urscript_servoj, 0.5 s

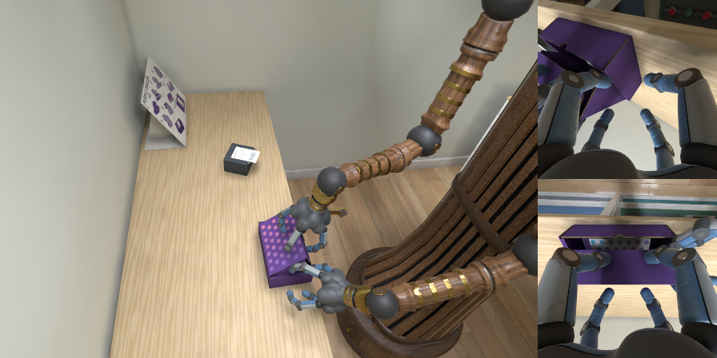R joints -42 13 17 87 -9 -86 -23, 642 16 142, 25 1 -97, 66 73 18, 82, tips 0 -51 179, 53 -1 180, 0 51 179, -51 0 179. L joints -47 -7 49 83 59 -48 -75, 650 147 83, 60 -57 -57, -39 42 -82, 83, tips 0 51 179, 48 -1 178, 0 -51 179, -51 0 179. Torso joints 658. Base. Camera 875 618 1107, -14 -67 -73, -99 15 5
servoj([-0.7261, 0.2262, 0.3026, 1.5222, -0.1633, -1.5009, -0.4034]) # right
rq_move(148) # right
set_thumb([0.000, -0.051, 0.179]) # right
set_index([0.053, -0.001, 0.180]) # right
set_middle([0.000, 0.051, 0.179]) # right
set_ring([-0.051, 0.000, 0.179]) # right
servoj([-0.8222, -0.1214, 0.8568, 1.4460, 1.0276, -0.8340, -1.3092]) # left
rq_move(147) # left
set_thumb([0.000, 0.051, 0.179]) # left
set_index([0.048, -0.001, 0.178]) # left
set_middle([0.000, -0.051, 0.179]) # left
set_ring([-0.051, 0.000, 0.179]) # left
set_torso([0.658])
set_base([0.000, 0.000, 0.0000])

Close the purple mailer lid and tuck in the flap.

servoj([-0.7133, 0.2528, 0.3086, 1.4616, -0.1507, -1.5107, -0.4153]) # right
rq_move(149) # right
set_thumb([0.000, -0.050, 0.179]) # right
set_index([0.050, 0.002, 0.179]) # right
set_ring([-0.051, 0.000, 0.178]) # right
servoj([-0.8704, -0.1884, 0.8338, 1.4830, 1.0496, -0.7763, -1.2738]) # left
set_thumb([0.000, 0.051, 0.178]) # left
set_index([0.055, 0.012, 0.179]) # left
set_base([0.000, 0.000, -0.0001])
